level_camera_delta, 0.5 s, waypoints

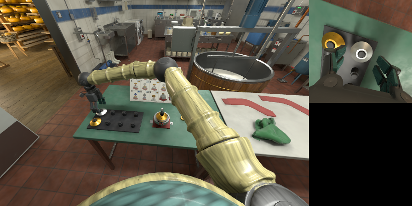R -405 574 581, 1 100 -1, 9 1 100, 84. Head -16 42. Camera 654, 0 68 74, 100 0 0

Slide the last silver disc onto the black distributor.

R497505502501500501500
